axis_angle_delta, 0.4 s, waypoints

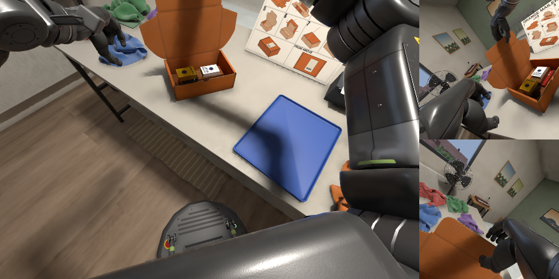R 752 -117 1071, 41 4 -91, 91 10 41, 41, tips 15 19 125, 21 75 126, 4 75 125, -12 76 122, -28 78 109. L 579 118 995, 29 -15 -95, -90 30 -32, 26, tips 15 -18 124, 15 -75 125, 6 -43 74, -10 -40 66, -22 -39 59. Base. Camera 145 -16 1246, 45 -14 -88, -22 -97 4

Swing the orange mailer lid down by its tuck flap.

right position: 0.1 0.0 -0.1; gripper: 4.1; thumb: 0.0 0.0 0.0; index: 0.0 0.0 0.0; middle: 0.0 0.0 0.0; ring: 0.0 0.0 0.0; little: 0.0 0.0 0.0
left position: 1.8 -3.3 2.6; rotation: -0.41 0.01 0.91 26.9; gripper: 2.6; thumb: 0.0 0.1 0.0; index: 0.0 0.0 0.0; middle: 0.0 -0.1 0.0; ring: 0.0 0.0 -0.1; little: 0.0 0.0 0.0
base: 0.0 0.0 0.0
